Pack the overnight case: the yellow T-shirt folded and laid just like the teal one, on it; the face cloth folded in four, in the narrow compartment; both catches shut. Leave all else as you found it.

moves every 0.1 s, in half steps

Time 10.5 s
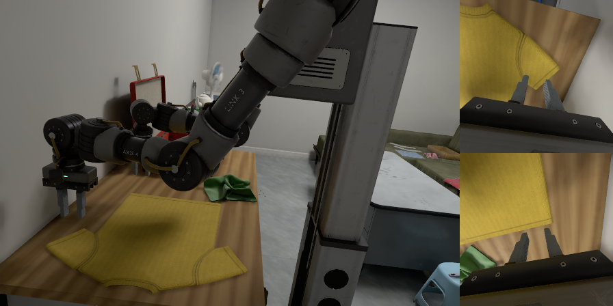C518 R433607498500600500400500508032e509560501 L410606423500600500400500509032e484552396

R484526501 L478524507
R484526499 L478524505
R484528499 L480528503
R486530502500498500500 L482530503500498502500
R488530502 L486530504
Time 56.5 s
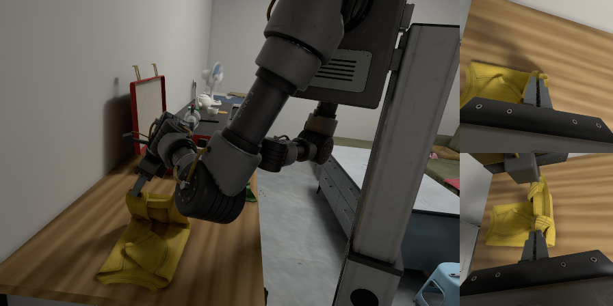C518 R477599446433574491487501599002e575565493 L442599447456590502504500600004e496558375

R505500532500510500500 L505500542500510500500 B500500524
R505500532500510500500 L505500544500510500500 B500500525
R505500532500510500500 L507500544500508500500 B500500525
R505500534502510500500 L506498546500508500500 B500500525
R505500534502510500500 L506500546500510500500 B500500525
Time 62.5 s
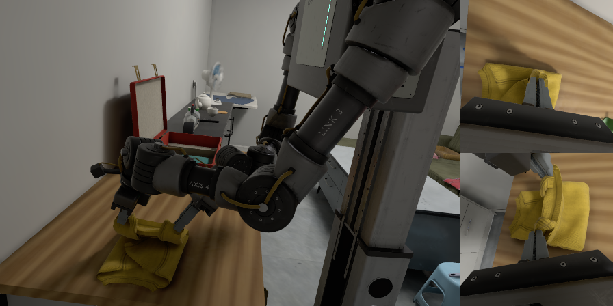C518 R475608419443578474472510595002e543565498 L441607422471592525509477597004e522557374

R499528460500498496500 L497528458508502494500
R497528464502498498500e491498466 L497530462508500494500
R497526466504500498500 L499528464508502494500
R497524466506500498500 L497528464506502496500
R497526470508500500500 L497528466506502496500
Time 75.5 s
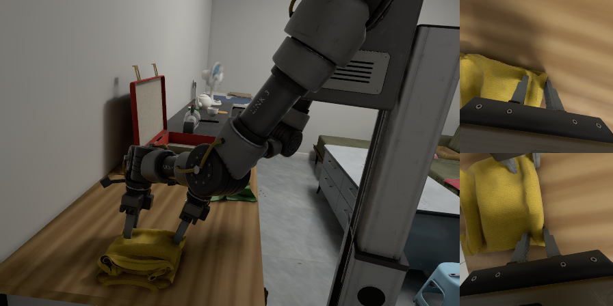C518 R474626437465593487501515599025e549561497 L441627439489598486503514599025e498554392

R500504496 L498504494500500500490
R500504496502500500494 L498504494500500500497
R498504494 L498504494
R498506496502500500495 L500504494502500498493
R500504494 L500504492
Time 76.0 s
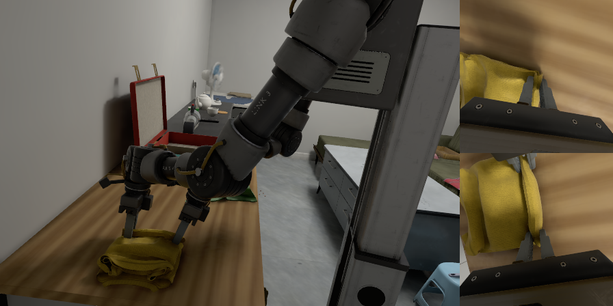C518 R474626435465593487501514599015e548561496 L441627437489599487503514599014e498555391

R500504496500500498495 L498504494500502500495
R500506496 L498504494
R500506498500498498495 L498506496500500500495
R500506500502498500495 L500506496500500500495
R502506502502500500500
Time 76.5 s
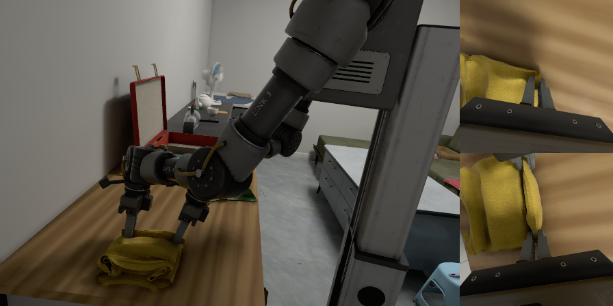C518 R474626434465593487500514599007e548561495 L441627437489598487504514599008e499555390

hold
R500508502
hold
hold
hold
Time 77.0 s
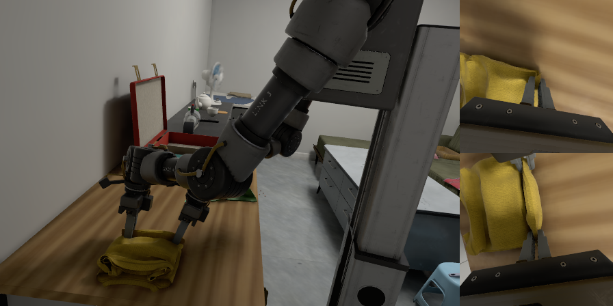C518 R474626434465593487501514599007e548561495 L441627437488598487504514599008e499555390

hold
R500498500502500500500 L498496496502498500500
R500490498504500500500 L496488494504498500500
R498486496506500502500 L494484492504500502500
R496480494506498502500 L494480494504500502500
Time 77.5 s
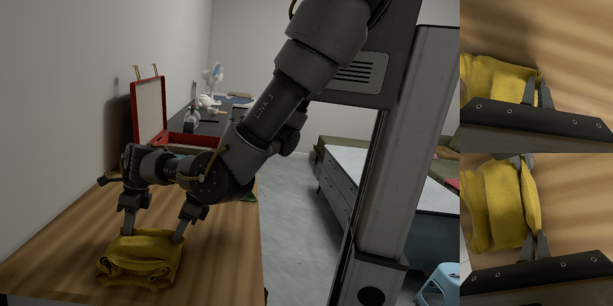C518 R474624434464593489500511599007e547561495 L440624435488599489503511599008e500556389

R496474496506498502500 L496476496506498502500
R496472496508498504500 L496472496508498504500
R496472498508500504500 L494470492506498504500
R496470496508498504500 L492470492506498504500
R494466498508498504500 L494468492508498504500
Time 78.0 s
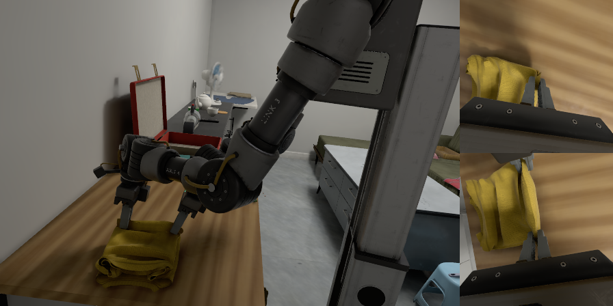C518 R472616433461592495498505600007e543559496 L439616434485599495501505600008e504558386

R492464500508496504500 L492466492508496504500
R492462502510494504500 L490464492508494504500
R492460502510494504500 L490462492508492504500
R488458502510494504500 L488458490510492504500
R488456502510494504500 L488456488510490504500
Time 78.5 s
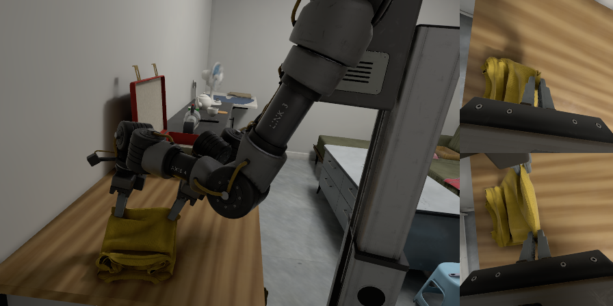C518 R470605433457590501493496600007e537557498 L436605431481598502495497600008e509560387

R486454502510492504500 L488456490510490504500
R486454502510492504500 L486454490510490504500
R486452504512490504500 L486454492512488506500
R486454504512486504500 L488454492512486506500
R484454505512484504500 L488454490512484504500
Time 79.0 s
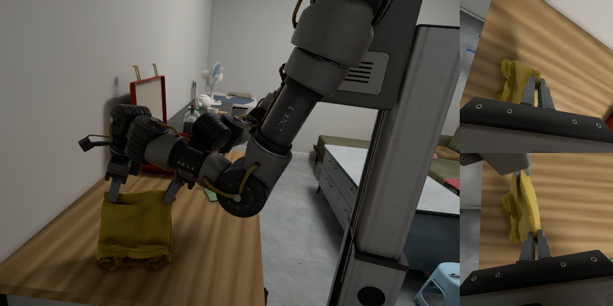C518 R466593434453588505484486598007e530553498 L433593428476597510484486598008e513560391

R484454509512482504500 L488452492512482504500
R484452513514482504500 L486452494512480504500
R481454517514480504500 L486452494512480504500
R481456519514480504500 L486454494514478506500
R483458519514482504500 L488456496514480506500
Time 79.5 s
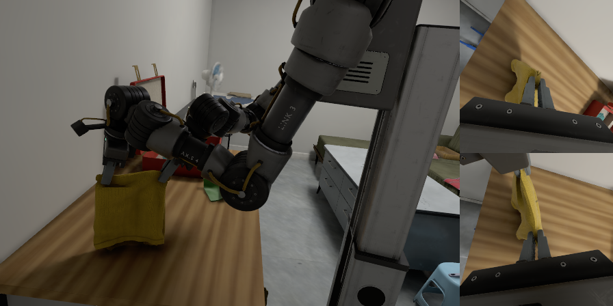C518 R461581438448585507468473591007e526551501 L430581427469594516467473591008e514560397

R490474512508488502500 L494472498508488504500
hold
R500500502 L500500500500498500500
hold
hold
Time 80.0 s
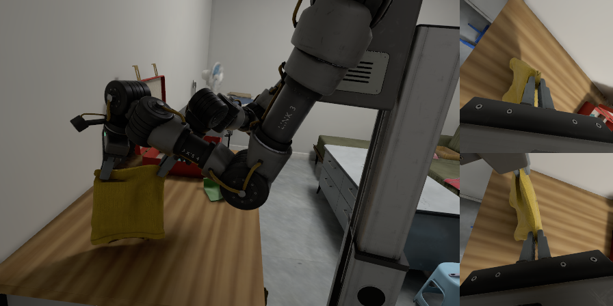C518 R460578439448585507465471589007e526550501 L429578426468593517464471589008e514559398

hold
hold
R502498498
hold
hold
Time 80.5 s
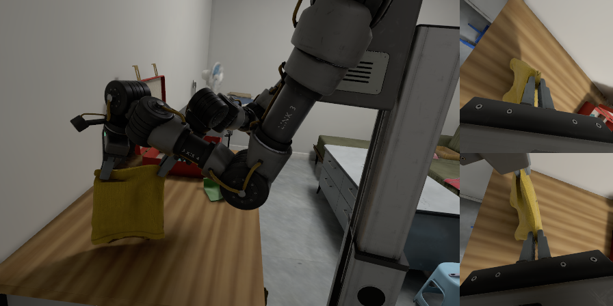C518 R460578439448585507465471589007e525550501 L429578426468593517464471589008e514559398

R502500500
hold
hold
hold
hold
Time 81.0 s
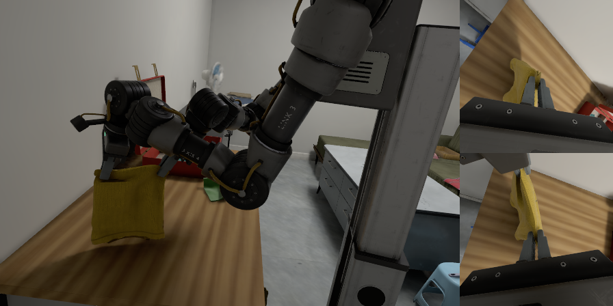C518 R460578439448585507465471589007e526550501 L429578426468593517464471589008e514559398

hold
hold
hold
hold
Re504502494
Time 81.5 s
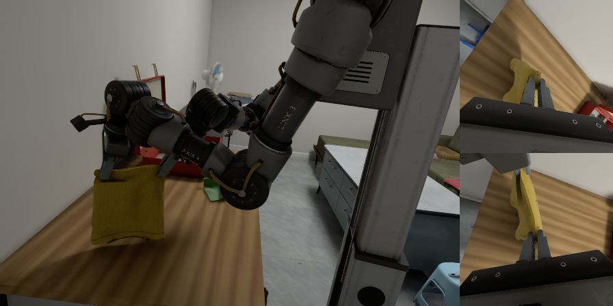C518 R460578439448585507465471589007e526550501 L429578426468593517464471589008e514559398

Re506504490
Re506504488
R496496504502496502500 L498498498502496500500
R490492508504490502500 L496494498504492502500
R486490512506486502500 L492490498506486502500
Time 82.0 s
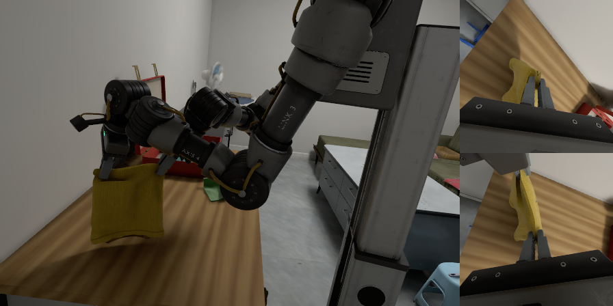C518 R459577440447584506461469587007e526551500 L428577426466593518461469587008e514559398

R484490513506484500500 L492488496506484500500
R482488513506482500500 L490486496506482500500
R479486515506480500500 L490486496506480502500
R479484517508480502500 L490486494506480502500e494500494
R477484517508478502500 L492484494508478502500
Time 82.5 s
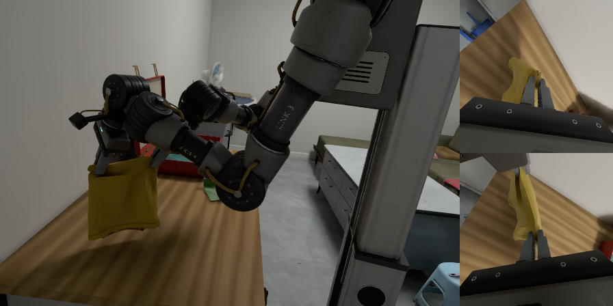C518 R454574444445584502447464577007e527552501 L426574425463591517447464577008e512559396

R473484517508476502500 L490482496508476502500
R471482519508476502500 L490484496508474502500
R471482519508476502500 L490484496508474502500
R469482517510474504500 L492482496510474504500
R467482517510474504500 L492480496508474504500
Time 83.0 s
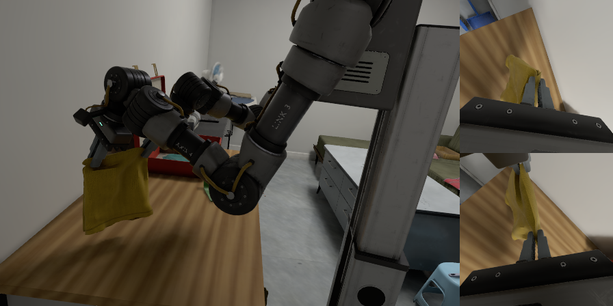C518 R445569449444582495432457559007e528552499 L424569423456589514432457559008e509559391

R465478519508474504500 L492482498508472504500
R465480519508472504500 L492482498508472506500
R465480517508472506500 L492480498510472506500
R463478517508472506500e476484495 L492478500508472506500
R461478517508470508500e470480499 L492478502508470506500
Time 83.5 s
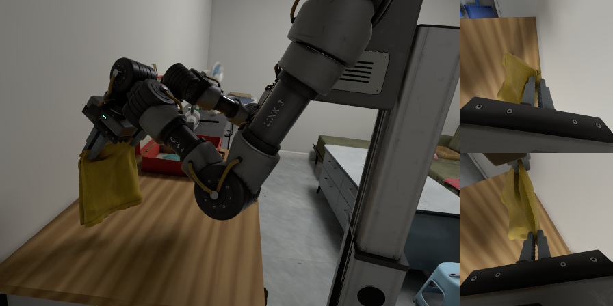C518 R436564453442580486422450537007e525550497 L421564423449586507422450537008e504558382

R459478517508470508500e468478505 L494480502508470506500
R461480515508472506500e470478507 L494480504508472506500
R462478513506472508500 L496480504506472508500
R462478513506472508500 L496480504506472508500
R462482513506472508500 L496482504506472508500
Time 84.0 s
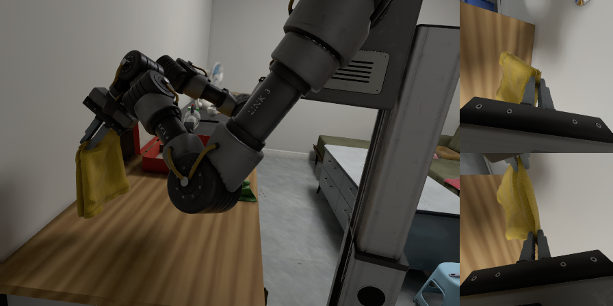C518 R425558457442577475419443512007e516543499 L420559424442582498419443512007e493553372

R462486511506472508500 L496488506504472508500
R462492511504474508500 L494494508504472508500
R462496511502474508500 L496496510504474508500
R466498509502474508500 L496498510504476508500
R468498507502476510500 L496500508502474508500
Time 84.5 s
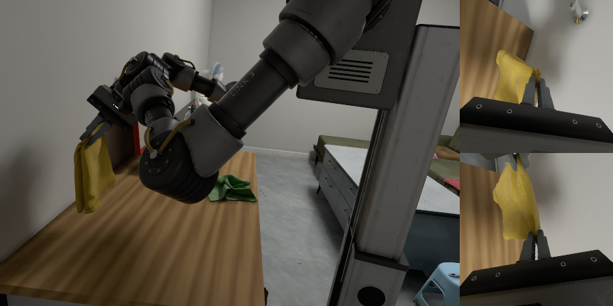C518 R415557459444574464423437491007e508535507 L419557426438577485423436491007e483545368

R468498505502476510500 L496498508502476508500
R468500505502478508500 L498498510502478508500
R470498505502480508500 L498500510502478506500e468472511
R474500503500480508500 L498500510502480506500e466468511
R476500503500480506500 L498498512500482506500e466466513
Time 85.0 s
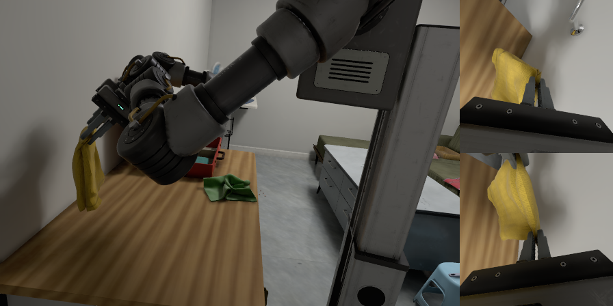C518 R407557460447570453431431476006e502528512 L418557429437573473431432476007e474538371

R476498501500482506500 L498500510500482506500e465464515
R478498501500484506500 L498500508500484506500e469466515
R482500501500486506500 L498498506500486504500e473470517
R488498500 L498498506500490502500
R496498500500496502500
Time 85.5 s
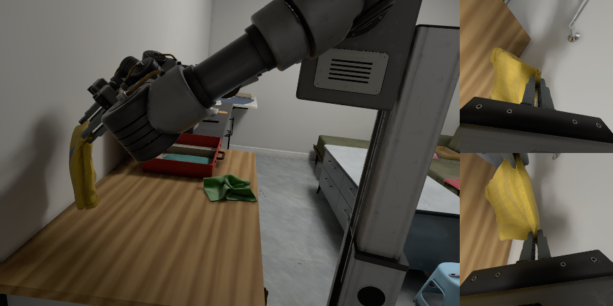C518 R402557460450568447437429468006e497520512 L417557431438570465437429468007e466530375

hold
hold
hold
hold
hold
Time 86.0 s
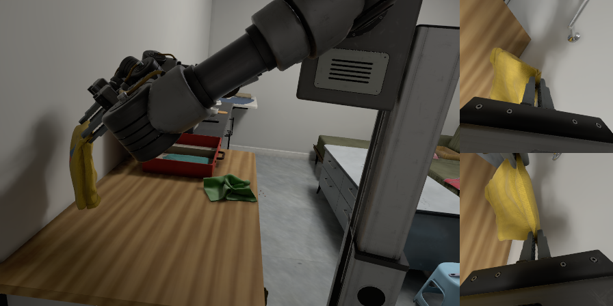C518 R402557460450568447438429468006e497520513 L417557431438570465437429468007e466530375

hold
hold
hold
R500500500
B500500499
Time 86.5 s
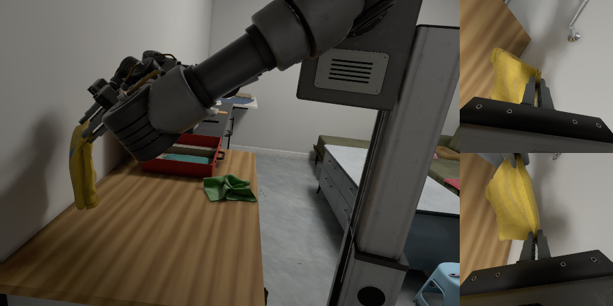C518 R402557461450568447438429468006e497520513 L417557431438570465437429468007e466530375

B500500495
B500500487
B500500479
R502498504 L502498504 B500500471
B500500464
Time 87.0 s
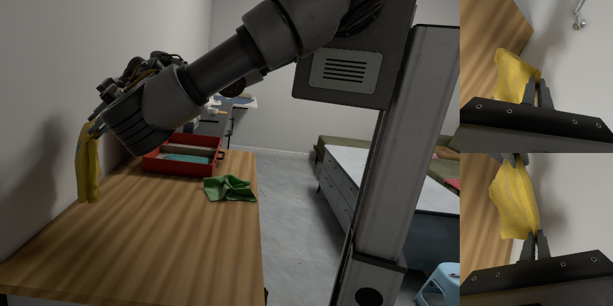C518 R404557473446568450436429472006e501520517 L417557442436571470435429473007e463530381

R502498504 B500500456
B500500450
L500498502 B500500444
R502500502 B500500438
R502500504500502500500 L502498502 B500500433
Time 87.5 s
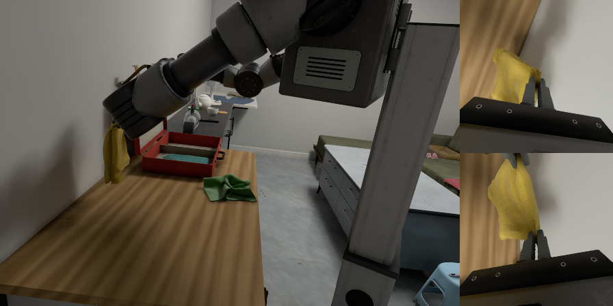C518 R416557507437568462431429486006e519520530 L422557475431571483431429486007e455530405

B500500428
B500500424
L502500502 B500500422
L502500500 B500500418
B500500416
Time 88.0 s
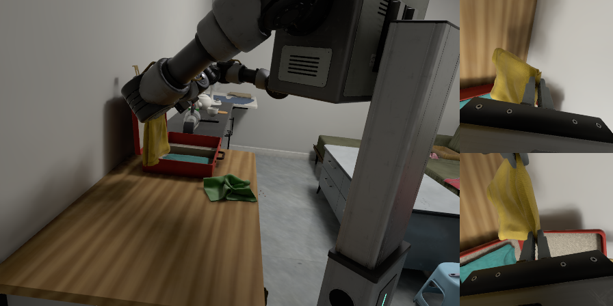C518 R445557551429568483430429507006e549520542 L441557518429571504430429507007e452530440

B500500417
R502498500 B500500416
B500500416
B500500416
B500500419
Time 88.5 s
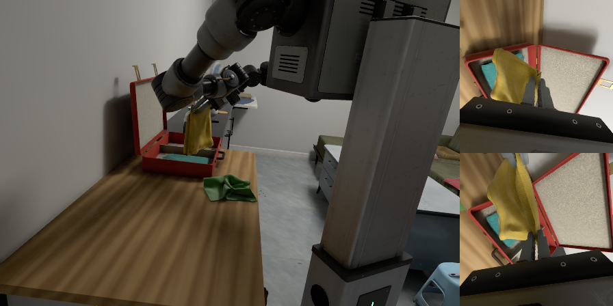C518 R487557586427568506436429528006e584520545 L473557556434571526435429528007e460530478

B500500423
B500500426
B500500430
B500500435
R498500498 B500500440
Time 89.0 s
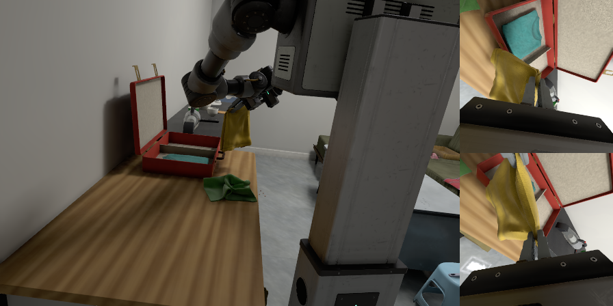C518 R530557604431568524445429544006e614520539 L509557578443570542445429544007e477530508

B500500447
B500500453
R498498498 L498500498 B500500460
L496500498 B500500467
R496498500 B500500475
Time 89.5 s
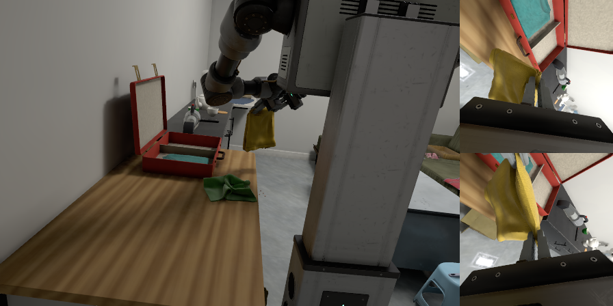C518 R557557608436568535453429552006e631520531 L532557587450570550453429552007e490530523

B500500482
R496500500 L496500500 B500500490
B503500497
B511500500
B524500501
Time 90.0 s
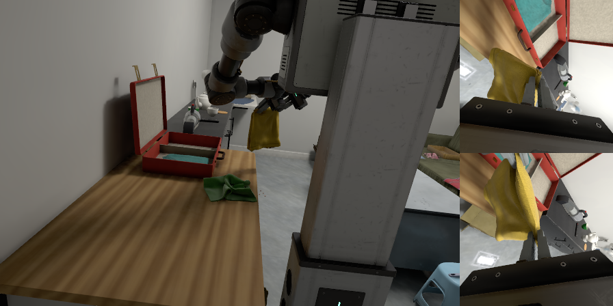C518 R561556611437568537454428553006e634520531 L536557590452570552454429553007e493530528

L500504506500500500500 B537500501
B547500501
L502506510 B554500500
B558500500
B558500500
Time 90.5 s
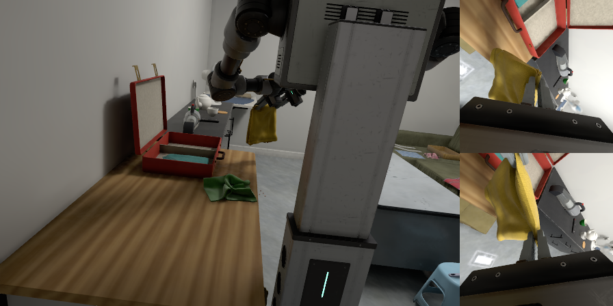C518 R562557640437568536454429553006e635520556 L537558618451570552454429553007e494530553

B553500501
B546500501
B535500500
B523500500
B510500501
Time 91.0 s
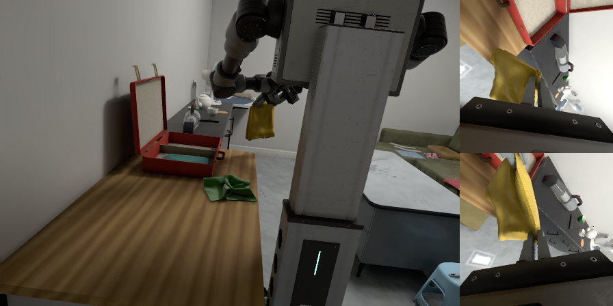C518 R563558660436568536454429553006e636520578 L537558638451571552454429553007e495530575

B502500506
B499500515
B500500528
R496502502 L496500502 B500500540
R494504506 L494502506 B500500549
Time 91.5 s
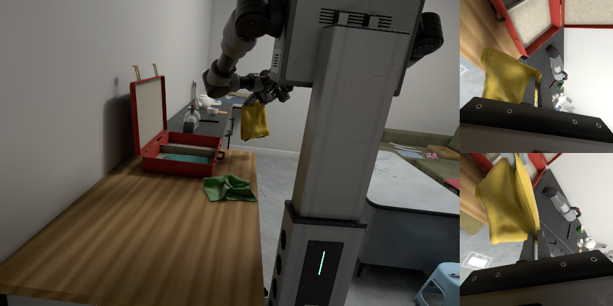C518 R546557656433568530449429549006e628520583 L523557633447570547449429548007e488530569

R494502502500498500500 B500500558
L498498496 B500500566
R498496494500500500500 L498498494 B499500572
R498496496 B500500575
B500500579
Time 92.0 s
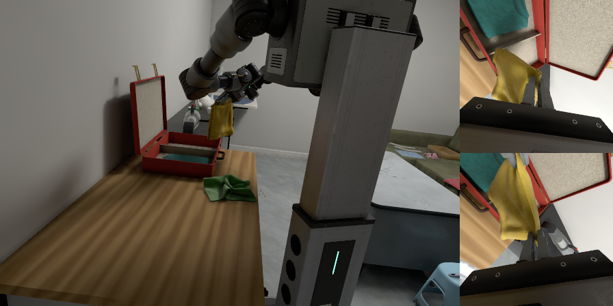C518 R502557642428568512438429534006e602520592 L486557613436570532438429534007e469530544

B500500580
B500500579
R500498498 B500500575
B500500570
B500500566
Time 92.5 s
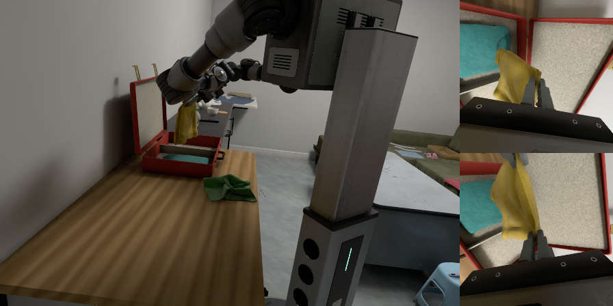C518 R461557614427568491431429515006e570519595 L453557582430570513431429515007e457530511

B500500557
B500500548
R504500502 L504498502 B500500537
L504498502 B500500527
R504498504 B500500516
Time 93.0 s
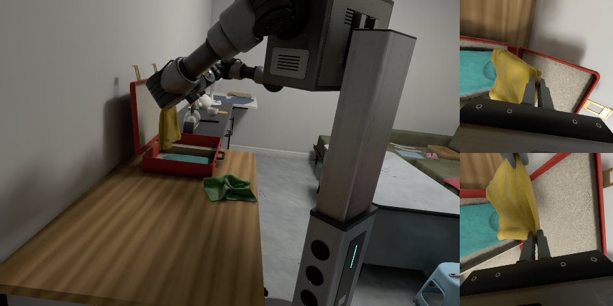C518 R443557596430568480430429505006e552520592 L440557563429570503430429505007e454530490

R504500504 L504500504
R504500504
hold
hold
hold
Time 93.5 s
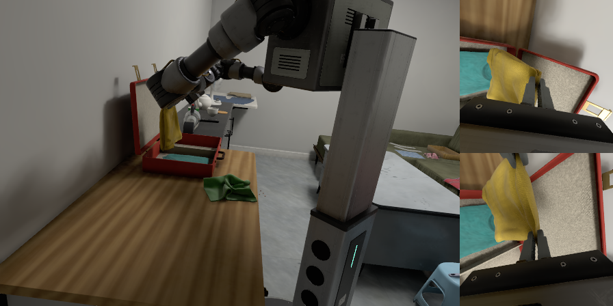C518 R443557596429568480430429505006e551520592 L440557563429570502430429505007e454530489

hold
hold
hold
hold
hold
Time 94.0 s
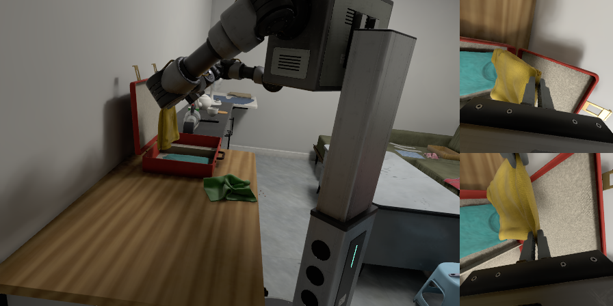C518 R443557596430568480430429505006e551520592 L440557563429570502430429505007e454530490

hold
hold
hold
hold
hold
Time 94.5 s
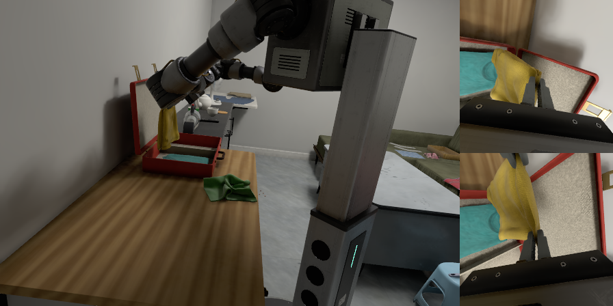C518 R443557596430568480430429505006e551520592 L440557563429570502430429505007e454530490

hold
hold
hold
hold
hold
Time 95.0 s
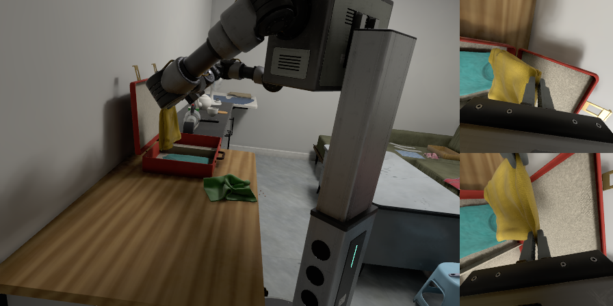C518 R443557596430568480430429505006e551520592 L440557563429570502430429505007e454530490

hold
hold
hold
hold
hold
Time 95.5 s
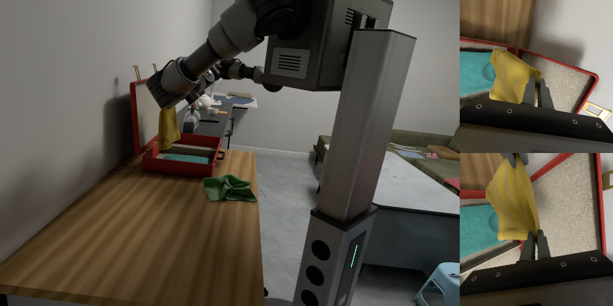C518 R443557596430568480430429505006e551520592 L440557563429570502430429505007e454530490

hold
hold
R494500502 L496500502
R488500506 L490500506500500502500
R484498507502500502500 L484500507e494490504
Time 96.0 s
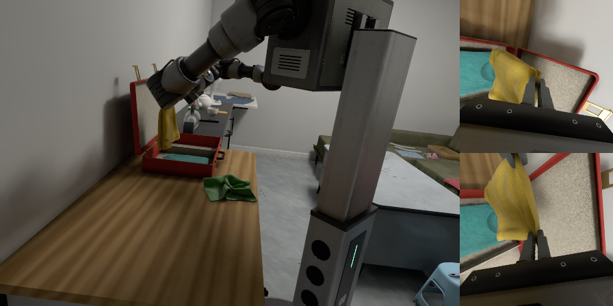C518 R441557597429568480430429505006e550518592 L439557564428570502430428505007e454529490

R482500509502500504500 L480500509502500502500e490486504
R478500509 L478498509502500502500
R476500511502500502500 L478498509502500504500
R474498511502500502500 L478500511
R474498511502500504500 L476500511502500502500e496490506
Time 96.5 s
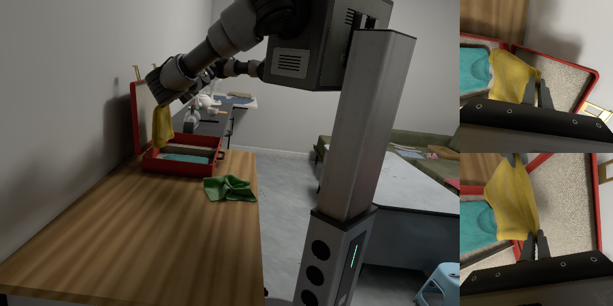C518 R435557599428566481432427504006e544511591 L433558566427568503432427504007e453527491

R474498511 L478498511502500502500
R475498515502502504500 L478498509502500504500
R475488525504504506500e470454485 L482500507
R481496517e482476487 L484500507502500502500
R486506496500498500500e490500486 L486498508
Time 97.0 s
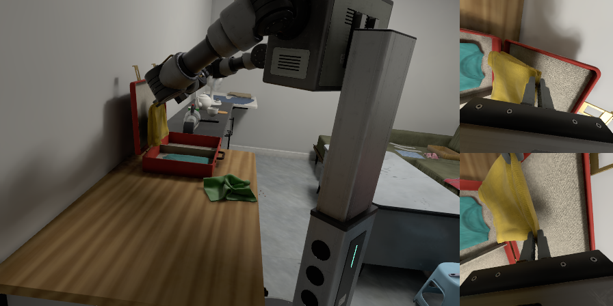C518 R429557603425564483435424504006e536498588 L427558569425567504434425503007e452526492

R486504496e497522480 L488498506500500502500
R492504500e499528480 L492500504
Re500518488 L496500502500500502500
Re500508496
R500500502500500500500e498502498
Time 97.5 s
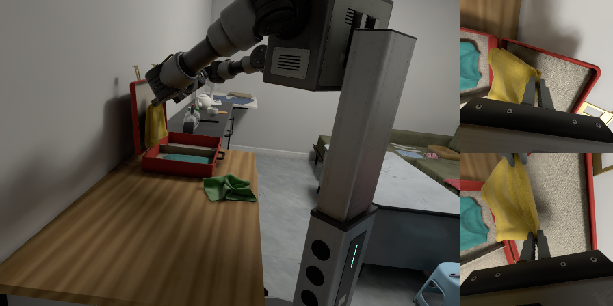C518 R427557603425564482434425503006e536503584 L426557570425566504434425504007e452525493

hold
hold
hold
hold
L500498498
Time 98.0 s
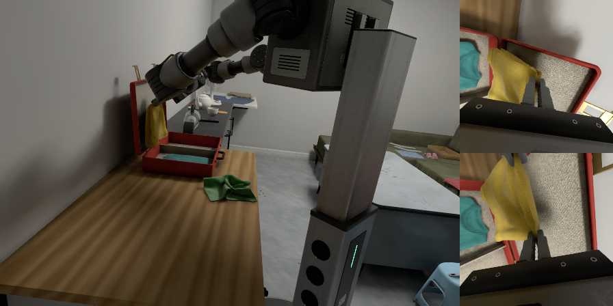C518 R427557603425564482434425503006e536503584 L426557570425566504434425504007e452525493

R500498498
R498498498 L500498498
hold
hold
hold
